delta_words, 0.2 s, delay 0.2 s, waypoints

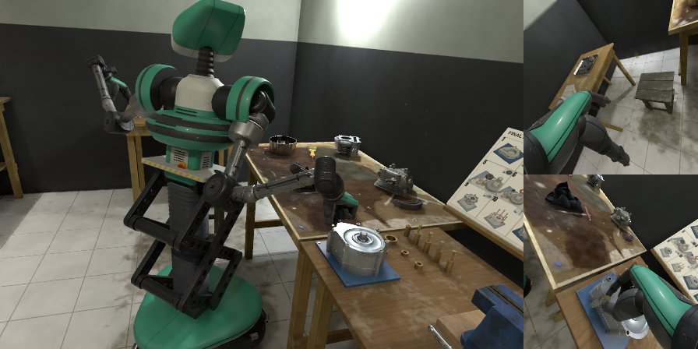R 231 479 793, 1 100 2, 70 -3 72, 3, tips 16 34 124, 16 59 125, 6 45 70, -10 41 62, -21 41 55. L -686 355 1649, 0 100 0, -50 0 -86, 96, tips 15 12 123, 21 -106 124, 4 -106 125, -13 -107 122, -28 -104 102. Base. Camera 581, 2 39 92, 100 -6 0

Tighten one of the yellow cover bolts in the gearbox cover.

R up 1 open 4t495498500i504502500m500500499r500500500l500500500 L up 1 tipaway 0 B500500500
